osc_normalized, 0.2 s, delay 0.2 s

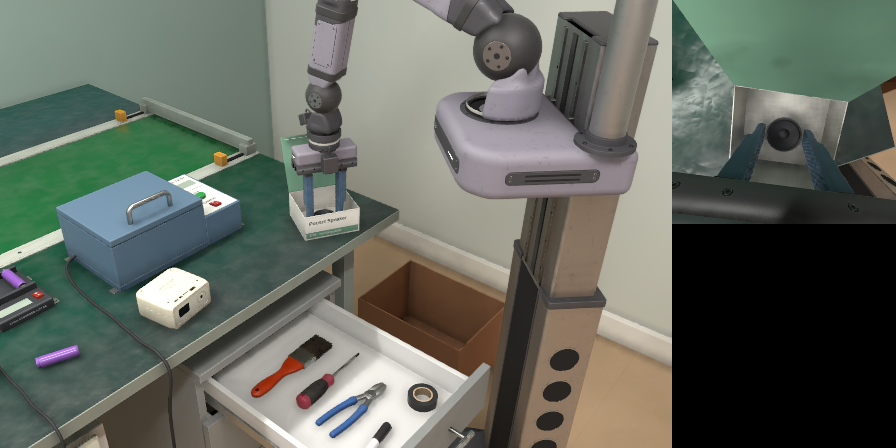R 348 -200 782, 0 -1 -100, -96 -27 0, 55. Camera 405 1030 1512, -6 -85 -52, -100 7 0

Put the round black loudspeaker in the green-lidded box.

[0.001, -0.001, 0.165, 0.000, 0.000, 0.000, 0.14]
